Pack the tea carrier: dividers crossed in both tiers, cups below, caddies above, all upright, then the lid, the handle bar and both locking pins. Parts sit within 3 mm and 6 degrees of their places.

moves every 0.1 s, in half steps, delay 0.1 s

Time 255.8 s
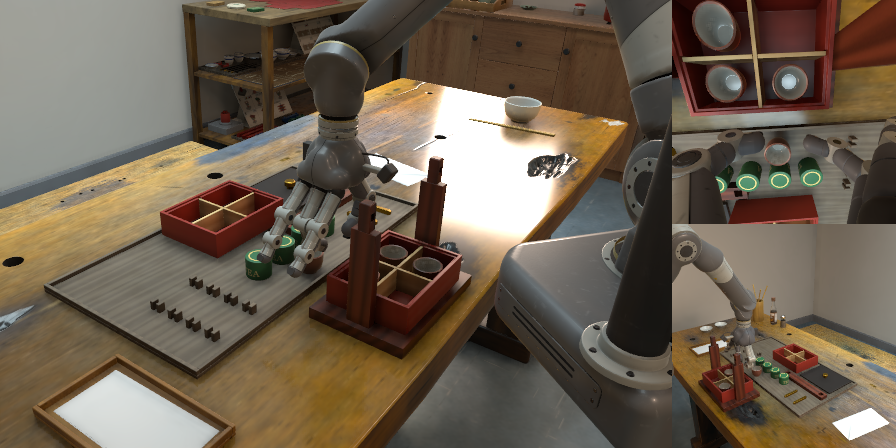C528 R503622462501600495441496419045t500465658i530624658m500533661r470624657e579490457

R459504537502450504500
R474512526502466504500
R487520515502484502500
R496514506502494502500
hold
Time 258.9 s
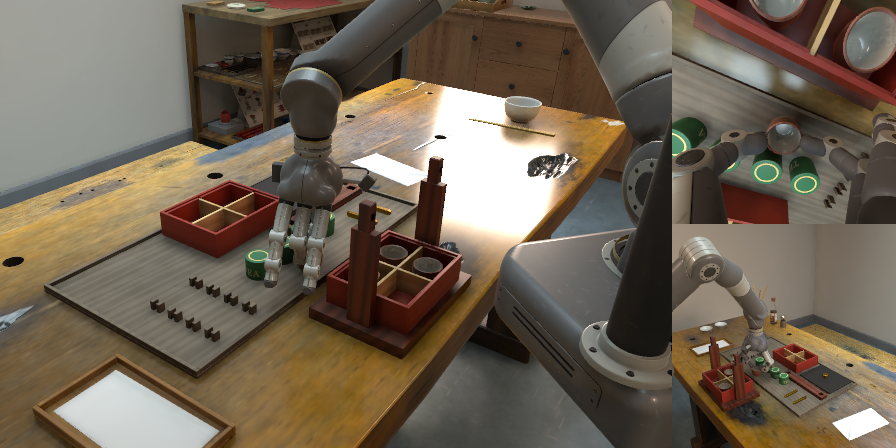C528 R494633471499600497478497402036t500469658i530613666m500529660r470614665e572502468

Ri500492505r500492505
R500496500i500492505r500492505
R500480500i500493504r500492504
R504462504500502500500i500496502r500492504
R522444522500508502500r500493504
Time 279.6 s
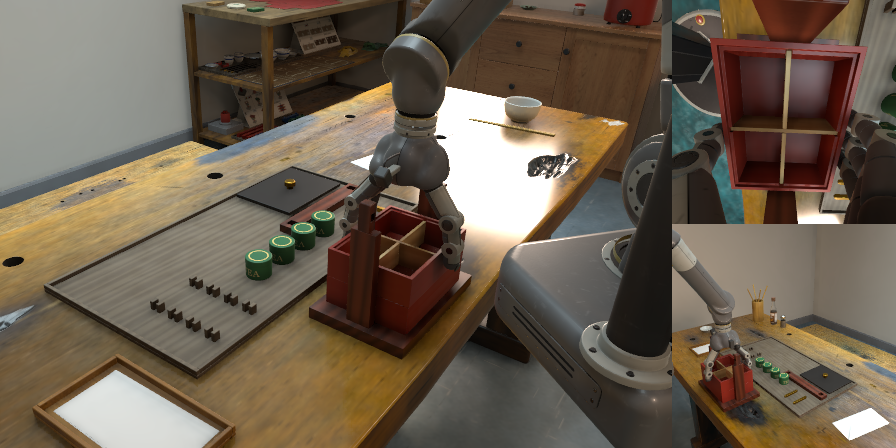C528 R531617455500600500417500556140t500417676i530581678m500581678r470581678e588473424

Rt500492500
Rt500495500
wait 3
Ri500502499r500502499
Ri500512495m500501500r500511496
Rt500499500i500521490r500524489
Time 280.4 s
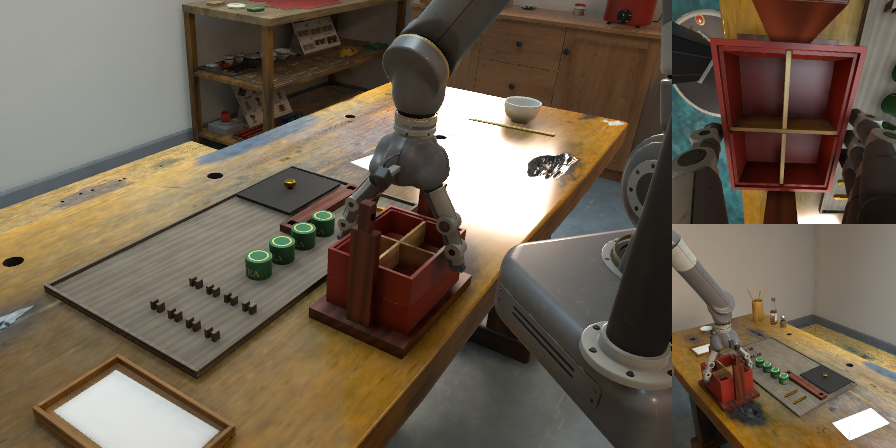C528 R531617455500600500417500555152t500409676i530589678m500589678r470589678e588473424

Rt500498500i500526486m500502500r500531482
Rr500521487
Ri500515489r500513490
Ri500511491r500507494
hold
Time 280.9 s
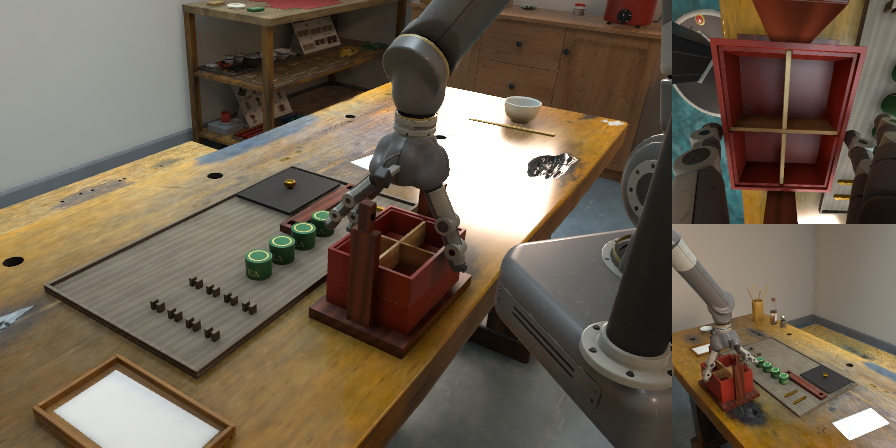C528 R531617455500600500417500555152t500407676i530617663m500591678r470621660e588473424

hold
R500490500r500503497
R500480500
R498462502
R491450507500496500500t500504500m500495501
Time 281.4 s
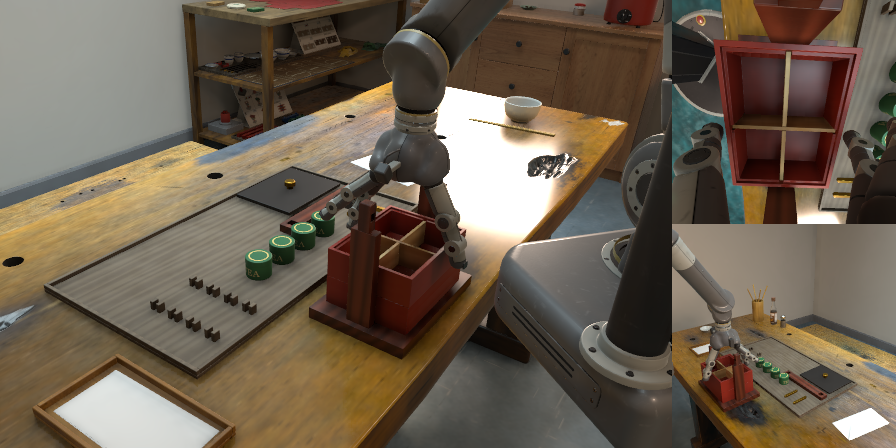C528 R531613455500600500417500556152t500407676i530625657m500591678r470622659e590472419

R478456520500488500500t500512500m500487501
R463470535500480500500m500488500r500503497
R450486546500472500500t500510499m500490499
R444494554500468500500t500508499m500490499
R442498556500468500500t500507500m500489500
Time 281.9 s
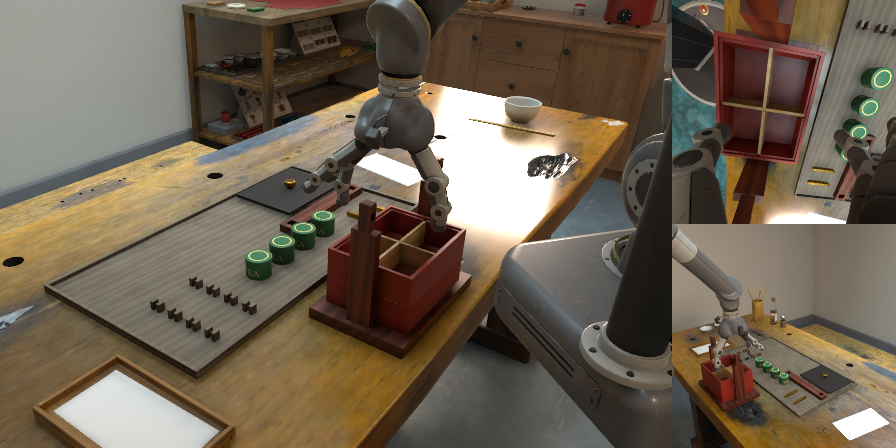C528 R523605463499600500409499542135t500419676i530625657m500577678r470621660e589473423

R442500558500468502500t500506500m500488500e477526570
R445500560502468502500t500507500m500488500e479528569
R451502565502466502500t500507499m500488500
R457508567502466502500t500508499m500488500
R465516570502466502500t500508499m500488500
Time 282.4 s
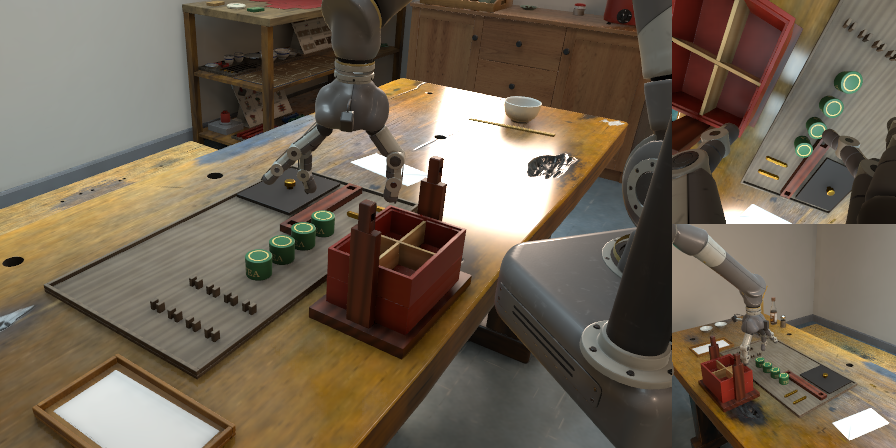C528 R508605479499600500401499511107t500429676i530625657m500560678r470621660e582480442

R473526570500464504500t500509500m500488497
R479534569500464504500t500509500m500488492
R485544565502464502500t500510500m500488486
R488550559502464502500t500510500m500488485
R491554543502474502500t500510500m500496492
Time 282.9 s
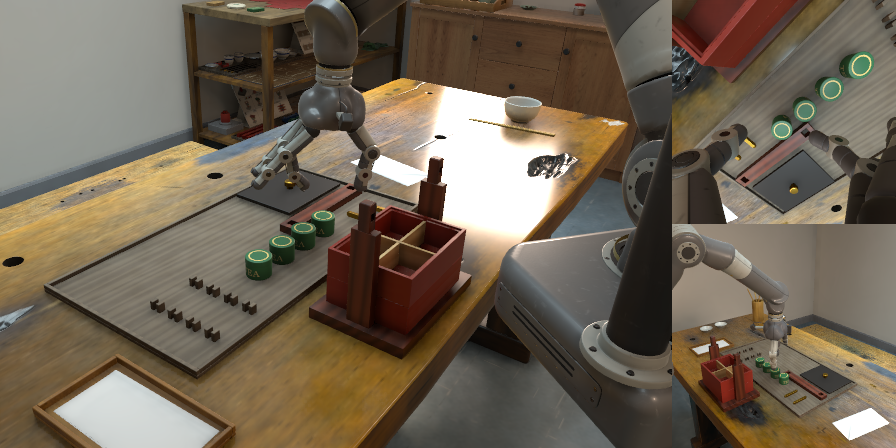C528 R500613498498600499403497476076t500441676i530625657m500540670r470621660e577493460

R496554528502484502500t500511496m500496495
R499540512t500512490m500497498
R500524504t500512485
R500510500500500500500t500512485
Rt500511495i500498502m500492497r500502498
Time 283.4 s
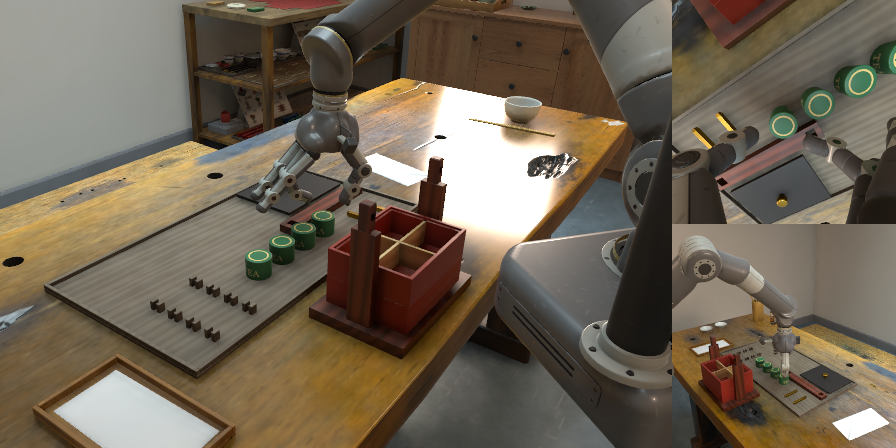C528 R499625506497600499407497462051t500458668i530625657m500532660r470621660e574501468

Rt500497503i500500501m500499500r500504497
Rt500498500m500501501
R500500500t500499497
R500506500t500503495
R500514498t500503499i500499500m500493497r500499501
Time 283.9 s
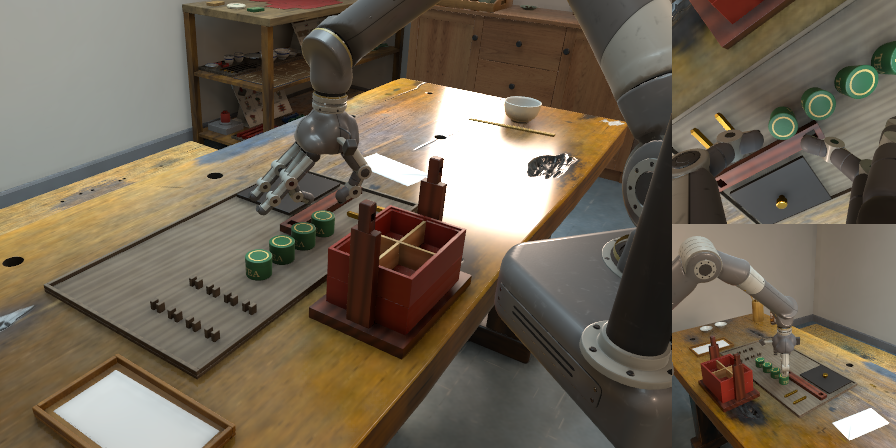C528 R499625506497600498407497462043t500464659i530623658m500531660r470624657e574502468

R500522498t500509498i500497503m500483492r500493506
R500526500t500501499i500502498m500499499r500499500
R502524500t500499500m500507503r500502498
R502518500t500497500
R500510500
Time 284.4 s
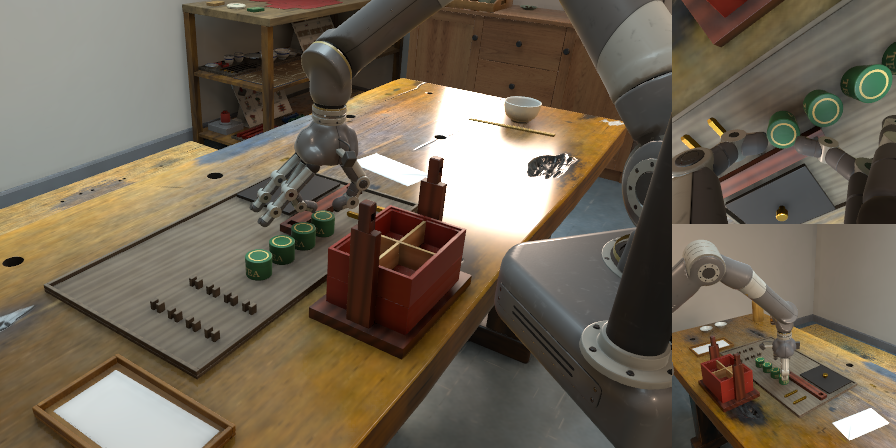C528 R499632505497600498407497462037t500467658i530623658m500528659r470623658e572504470

R500506500
Rm500501500
hold
Rt500507501m500495500
Rt500506501
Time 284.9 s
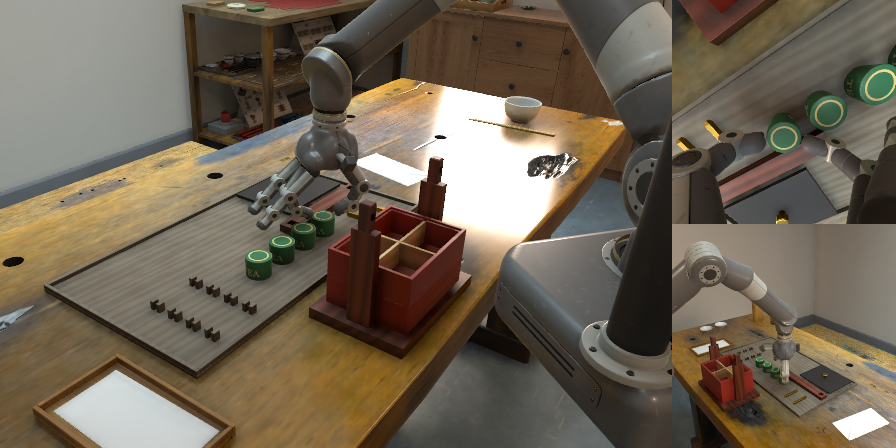C528 R499633505497600498407497462041t500466657i530624657m500531660r470625657e572505471

R500502500m500495500
Rt500499500m500499500
Rt500501498i500498502m500494497r500498502
Rt500504497i500493506m500490496r500493506
Rt500507496m500487494
Rt500507497i500492506m500488495r500492506
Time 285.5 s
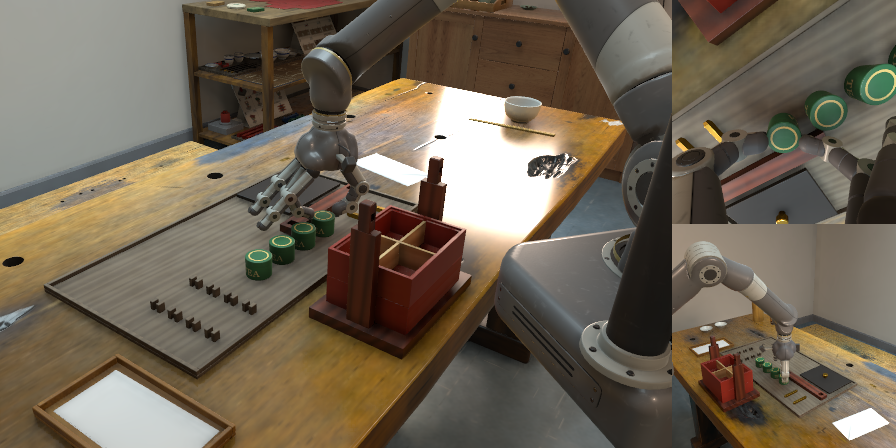C528 R499633505497600498407497462035t500469658i530621660m500528660r470621660e572505471

Rt500508497i500492506m500487495r500492506
Ri500492506r500492506
Ri500492505r500492505
R500496500i500492505r500492505
R500484500i500492505r500492505
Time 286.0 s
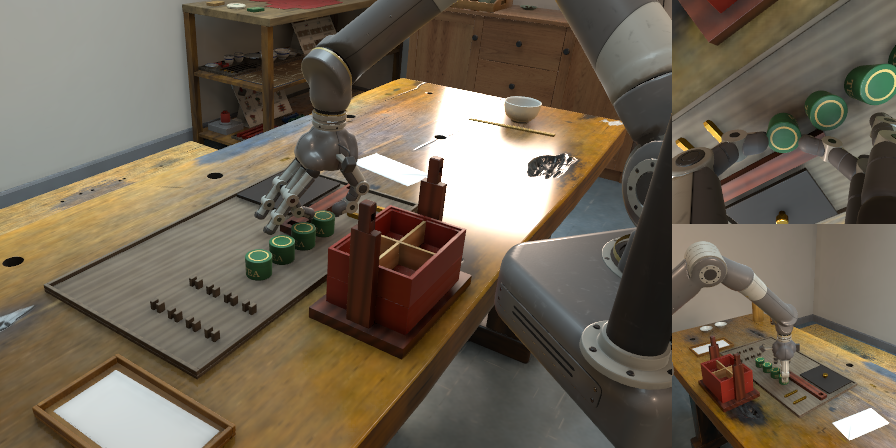C528 R499633505497600498407497462035t500469658i530611668m500528660r470611668e572505471

R502466498502498500500i500492505r500492505
R507440490502488500500i500492504r500492505
R512422479500478500500i500495502r500493504
R521422465498468500500
R531430454498456500500i500496502
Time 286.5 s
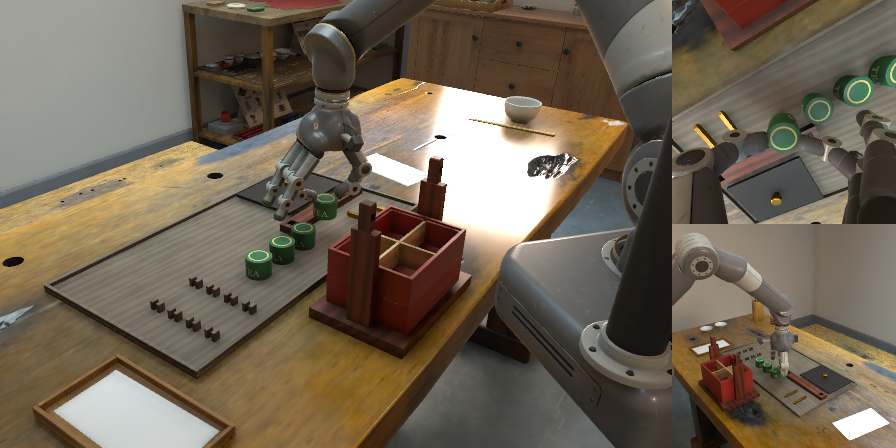C528 R500621503497600499411497454035t500469658i530599675m500527660r470599675e576498465

R540444445500450500500
R545456437500446500500
R549466433498444498500
R551470432498442498500e547466455
R551470432498442498500
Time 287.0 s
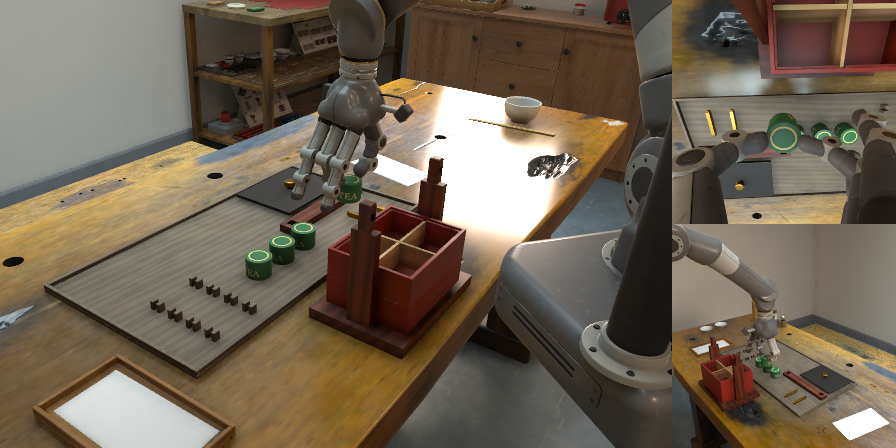C528 R511606487497600498443497418035t500469658i530595677m500527660r470597676e589485453

R551470432498442498500
R551470430498442500500
R549472433498446500500
R538478445498460498500
R523486456498474498500
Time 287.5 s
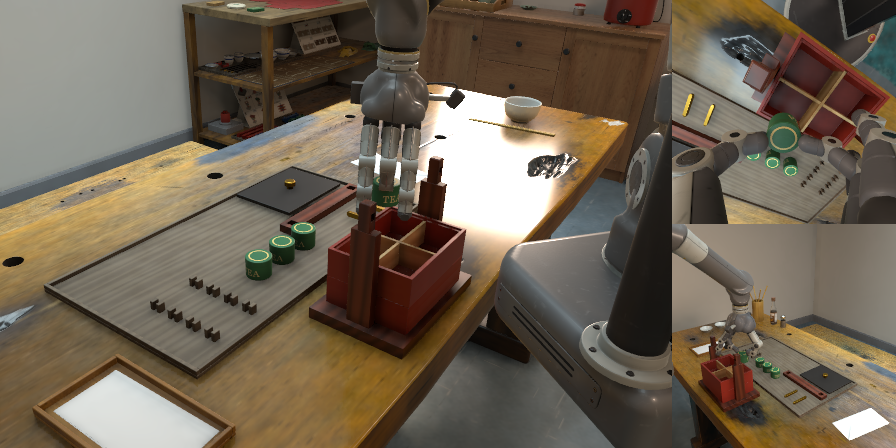C528 R526598468499600497495497400035t500469658i530595677m500527660r470597676e600474433

R517488461498480500500
R519488461498482500500
R513492463
R505498466e447496398
R503498466e454502412
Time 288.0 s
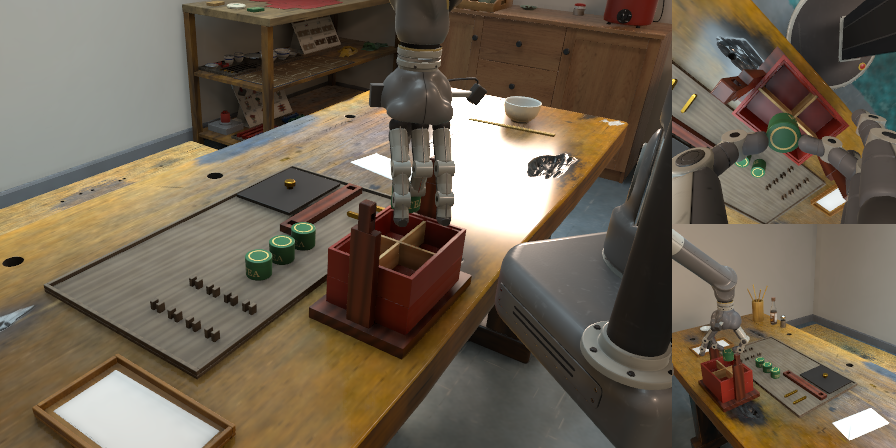C528 R531595457500600497514497401035t500469658i530595677m500527660r470597676e595470409

R503496466500502500500e471506428
R503498466e482508441
R499510456498508500500e495506458
R494526441498518500500e507502480
R496536450500518500500e515496513
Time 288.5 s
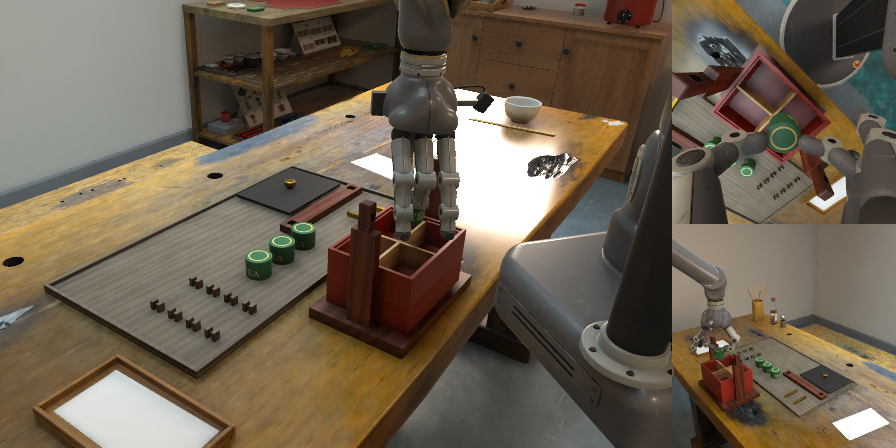C528 R531595447500600497510497401035t500469658i530595677m500527660r470597676e587471389

R498538476500508500500e518492553
R498528494e516494557
Re508498527
hold
hold
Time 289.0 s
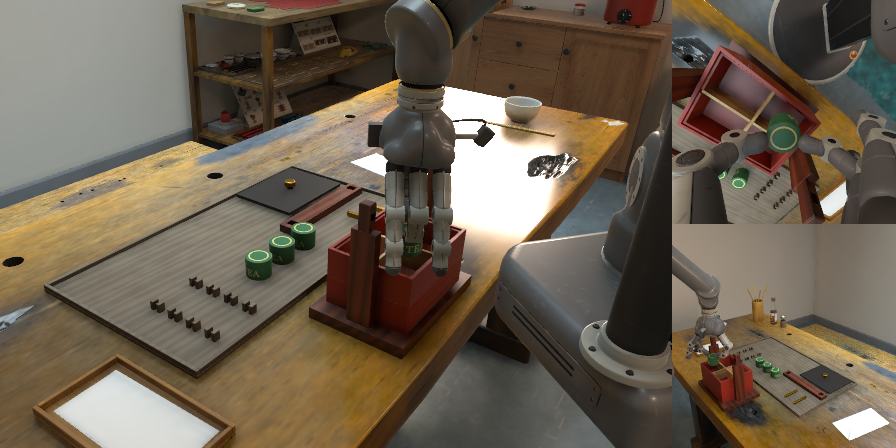C528 R530603440500600496502496400035t500469658i530595677m500527660r470597676e591470397

hold
hold
R500504500
R500512502
R500522502
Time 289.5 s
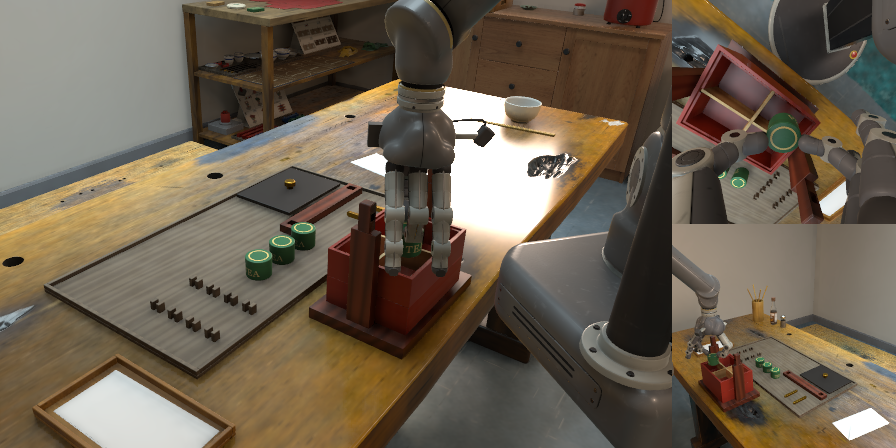C528 R530604440500600496502496400035t500469658i530595677m500527660r470597676e592470401

R500530500e528502604
R500534500e521508602
R498534500e506512579
R498530500e498512552
R500522500e496508530
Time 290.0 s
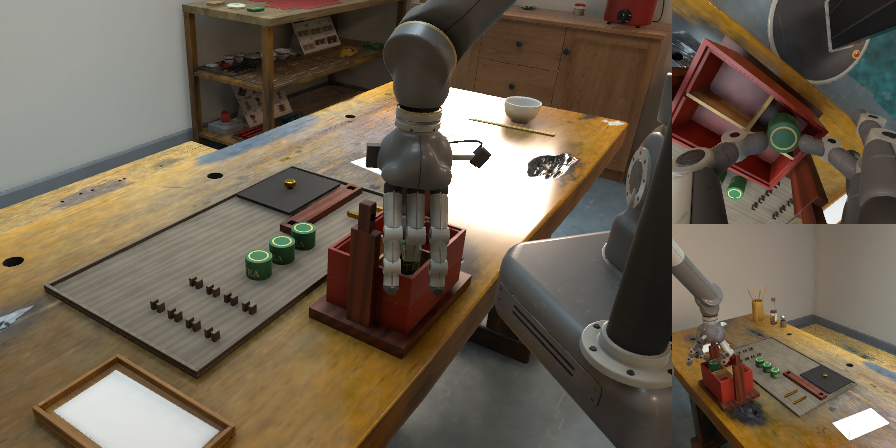C528 R530612440500600496502496400035t500469658i530595677m500527660r470597676e596472425

R500514498e495504518
R500508500e497502510
R500504500t500504498m500494498e500500504
Rt500499500m500499500e500500502
Rt500498500m500502500
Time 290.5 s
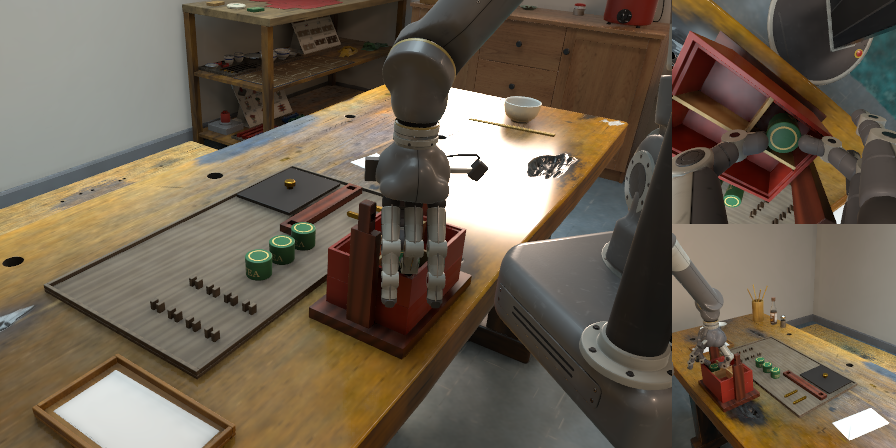C528 R530615440500600496502496400035t500469658i530595677m500527660r470597676e595473428

Rt500497500m500503500
Rt500496500i500509496m500505500r500508496
Rt500498500i500517491m500503500r500516491
Ri500517490r500520487
Ri500514491r500516488
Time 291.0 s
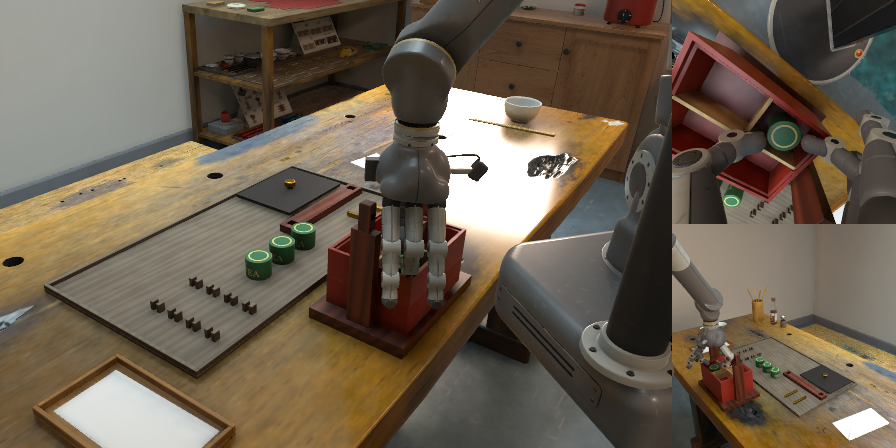C528 R530615440500600496502496400041t500466658i530602673m500531661r470604672e595473428

R500496500i500512491r500510492
R500492500i500511491r500508493
R500484500i500508493r500508493
R500474502i500506495r500508493
R500476500r500506494
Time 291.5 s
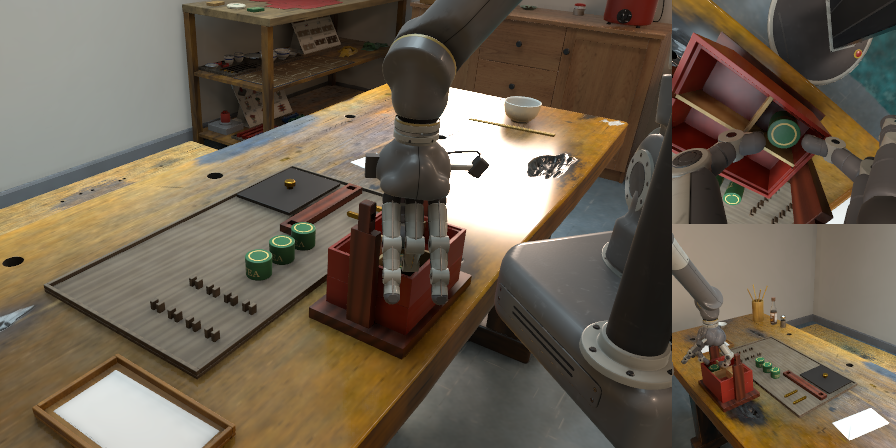C528 R530613440500600496503496400042t500466658i530622659m500531661r470618662e596472422

Rr500505496
Rr500503497
Rr500505496
R502500500r500504496
Rr500503497
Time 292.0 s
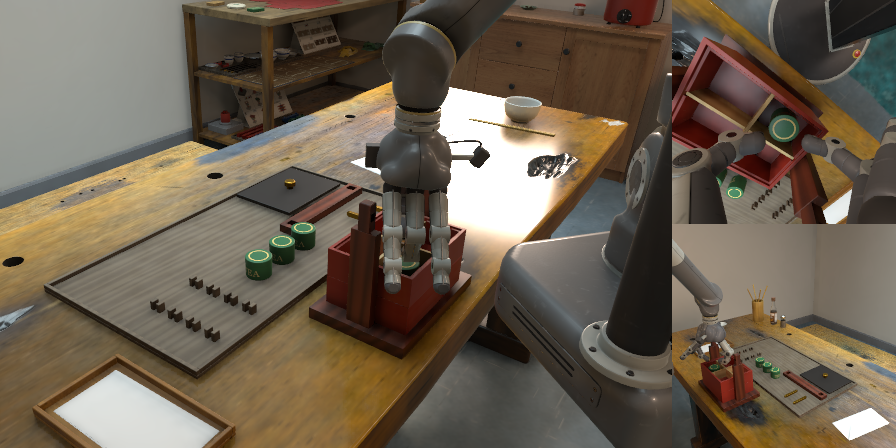C528 R530610440500600496503496400042t500466658i530625657m500531661r470623658e596471420

Rr500501499
hold
R500498500
R501492508500496500500
R502486522500490500500
R508486553500476500500
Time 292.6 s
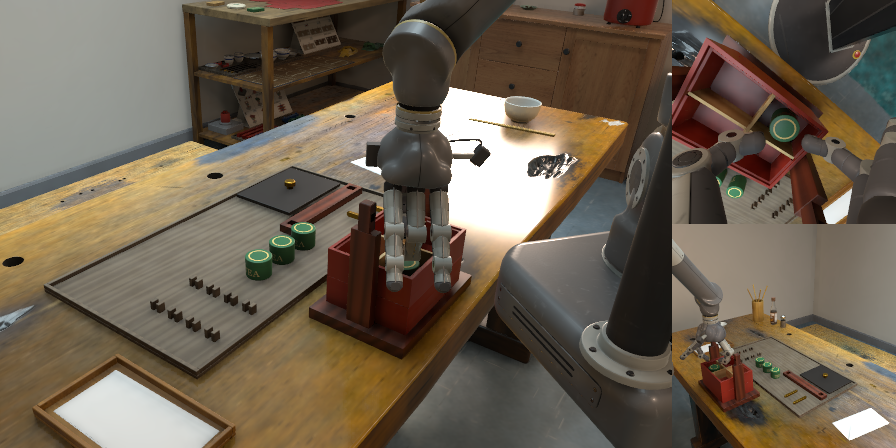C528 R530610440500600496504496400042t500466658i530625657m500531661r470625656e596471419

R508488583500466500500
R500488602500478500500
R488490605500500500500
R471494594502526500500
R456498581502548498500
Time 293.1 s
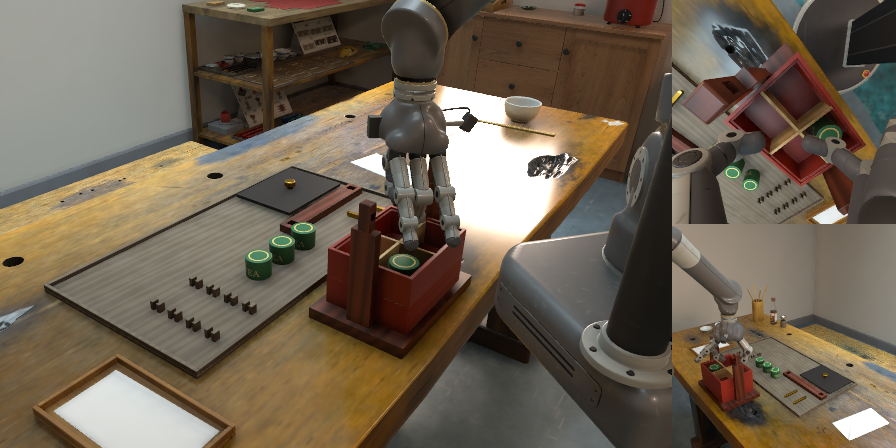C528 R530606463500600496521496402042t500466658i530625657m500531661r470625656e601475435

R445508562502558498500
R440518548502562500500
R439526538502562500500
R437528533502560500500
R438530531502560500500
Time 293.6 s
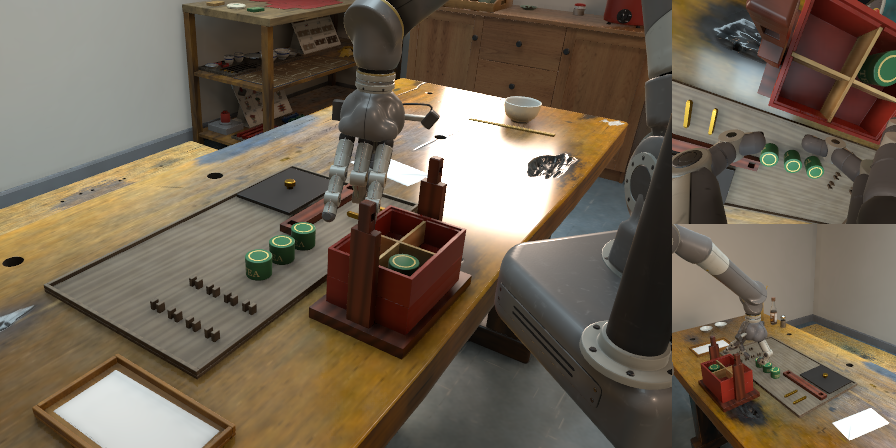C528 R516610480499600496468496405042t500466658i530625657m500531661r470625657e591484451

R438530529502562502500
R438530529502562502500
R436528529502560502500
R440528528502556502500
R448528524502550500500
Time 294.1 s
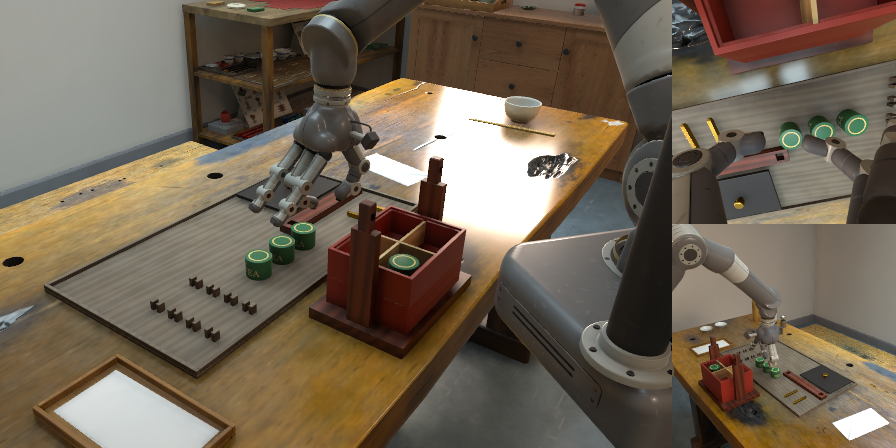C528 R499618489498600497421496439042t500466658i530625657m500531661r470625657e576493460

R465528517502534500500
R481528509502516502500
R494516502502506502500
hold
hold
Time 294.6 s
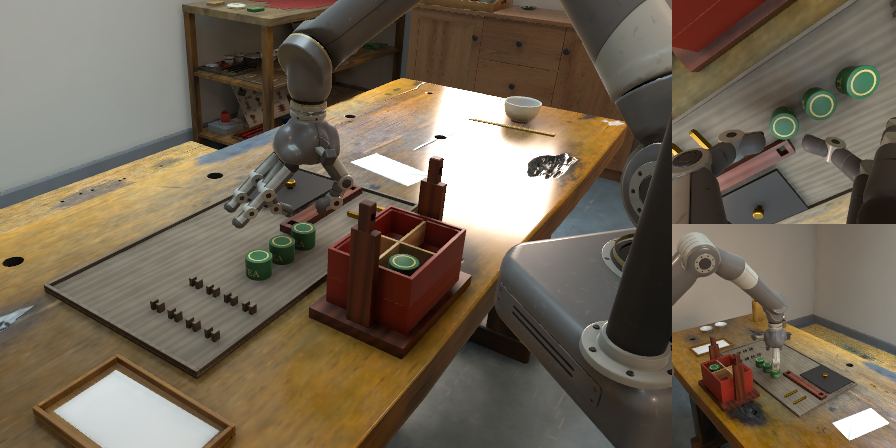C528 R491625493497600499407497462042t500466658i530625657m500531661r470625657e567499462

hold
R500506500
R498514500
R498524500
R500528500
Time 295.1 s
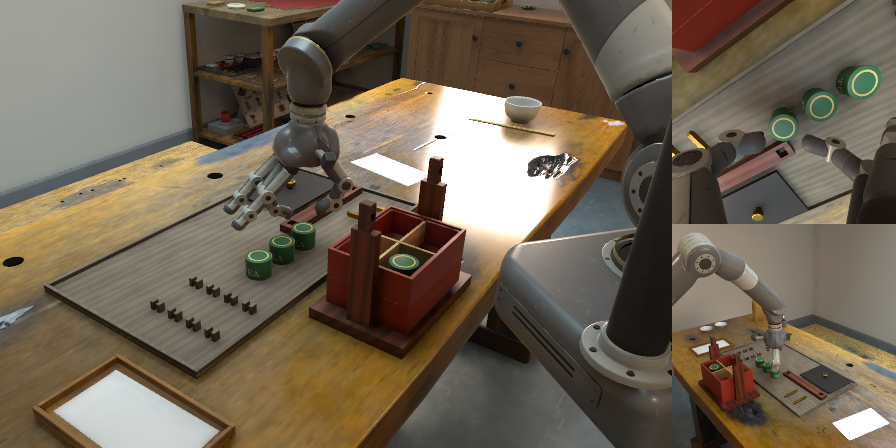C528 R490627493497600499407497462042t500466658i530625657m500531661r470625657e566500463

R502524498
R500516500
R500510500
R500506500
hold
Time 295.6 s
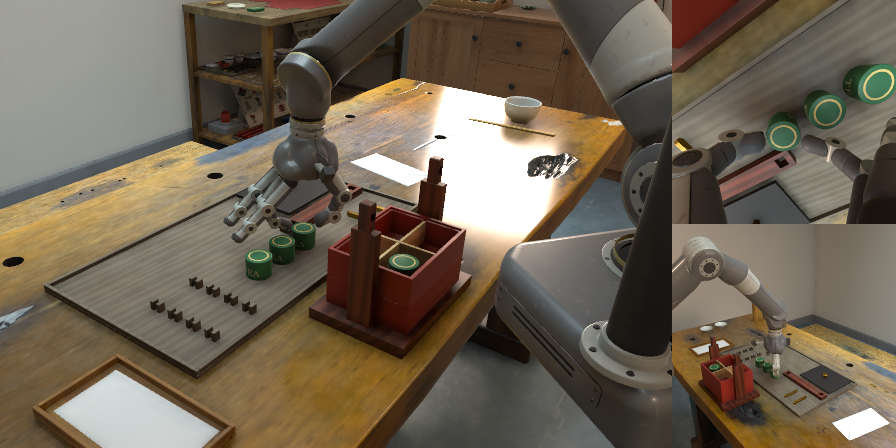C528 R490632493497600499407497462042t500466658i530625657m500531661r470625657e565502465

R500500500
Rt500506500m500494500
R500502500
hold
Rt500501500
Rt500501498i500499501m500495497r500498502
Rt500504497i500495504m500490495r500493506
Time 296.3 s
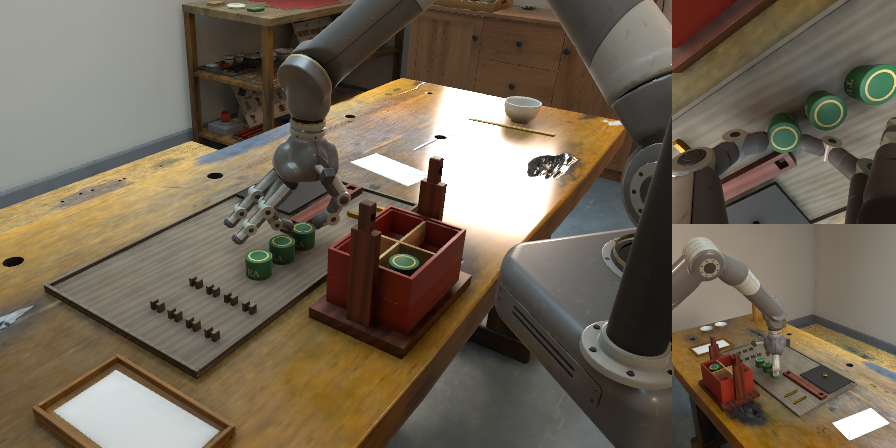C528 R490633492497600499407497462035t500470659i530625657m500528661r470625657e564503465

Rt500507496i500491507m500487494
Ri500492507r500493506
Rt500508497i500492506r500492506
Ri500492506r500492506
Ri500492506r500492506
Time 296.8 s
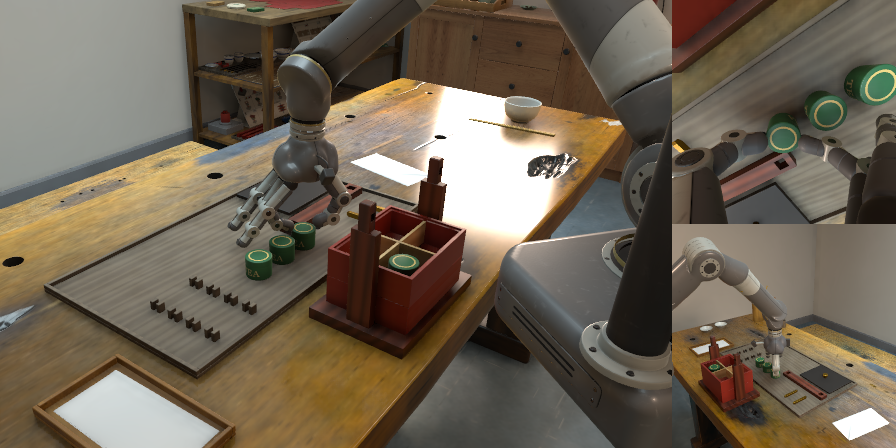C528 R490633492497600499407497462035t500469658i530616664m500527660r470617664e564503465

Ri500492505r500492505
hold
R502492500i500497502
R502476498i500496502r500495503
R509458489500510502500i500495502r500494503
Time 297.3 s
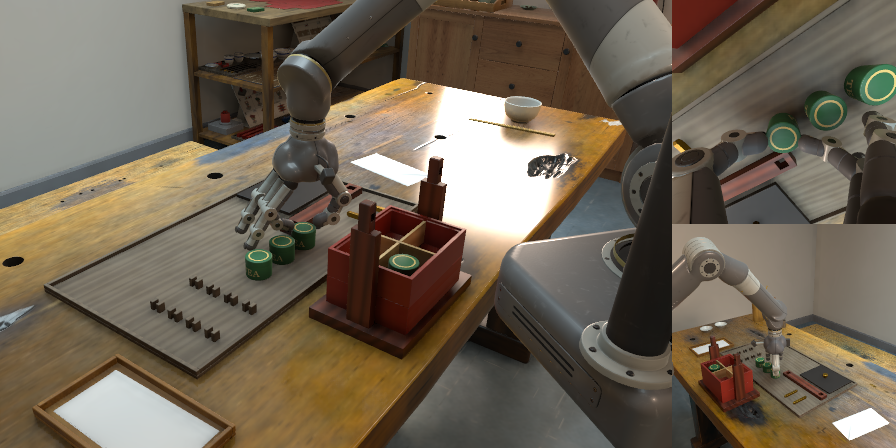C528 R490632492497600499407497462035t500469658i530605672m500527660r470605671e565502464

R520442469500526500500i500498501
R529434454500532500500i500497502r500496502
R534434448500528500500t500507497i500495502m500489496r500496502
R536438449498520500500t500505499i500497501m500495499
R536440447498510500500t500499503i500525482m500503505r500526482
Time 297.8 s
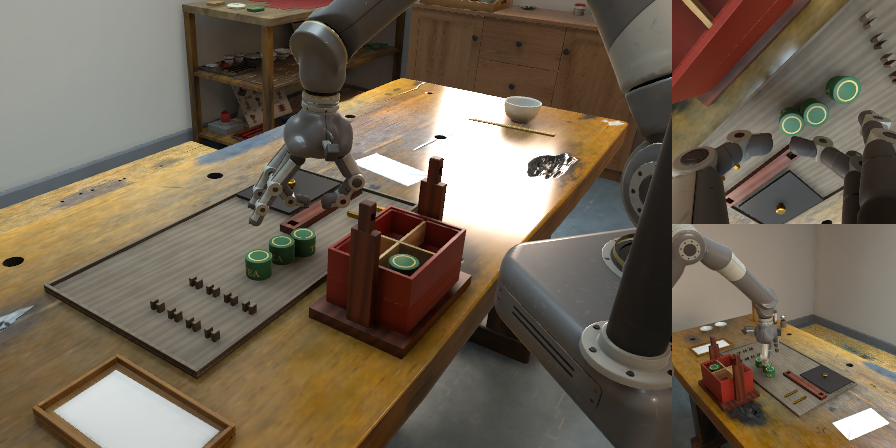C528 R496617484496600500402496482016t500476655i530600674m500515655r470599675e572489452

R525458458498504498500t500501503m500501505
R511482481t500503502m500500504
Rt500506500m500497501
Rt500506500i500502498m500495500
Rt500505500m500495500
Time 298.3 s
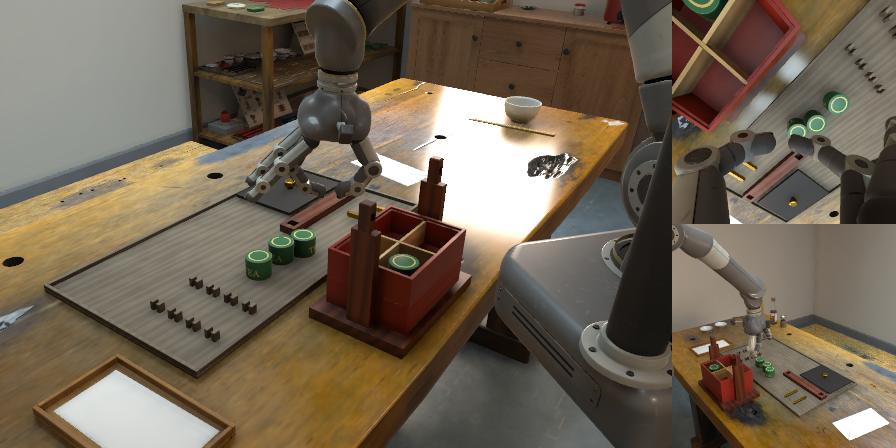C528 R501608475496600500401496487012t500479658i530624657m500515660r470624658e578482443

Rt500504500m500495500
Rt500504500m500495500
Rt500498500m500506500
R496506506500506500500t500489500m500516500
R487516513500516500500t500481500m500522500
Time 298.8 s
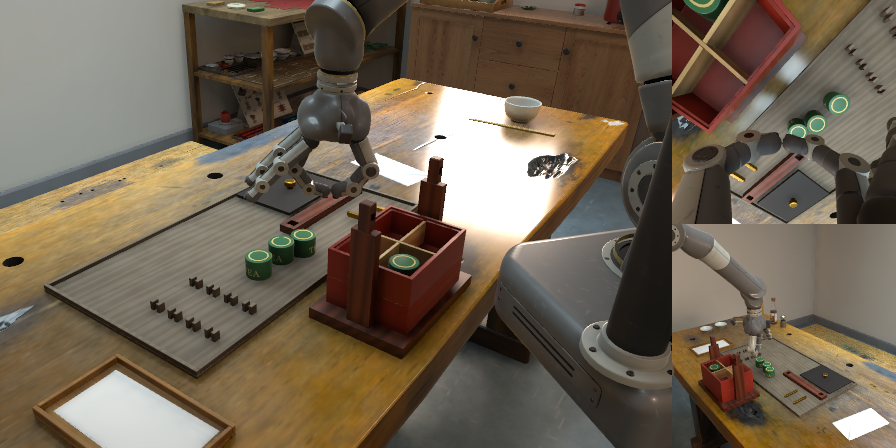C528 R501608475497600500401496487001t500485658i530624657m500509660r470624657e578482443

R476532524500528500500m500517500
R465544534500540500500
R461552537500544500500
R461552537502542500500t500498500
R474544524502530502500
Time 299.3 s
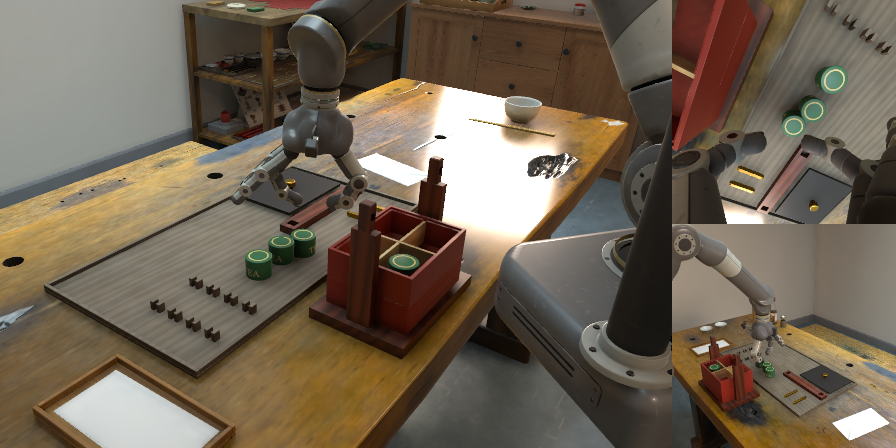C528 R494618482497600500401497517041t500467658i530625657m500531660r470624657e569489451

R489532511502514502500
R498516504
hold
hold
hold
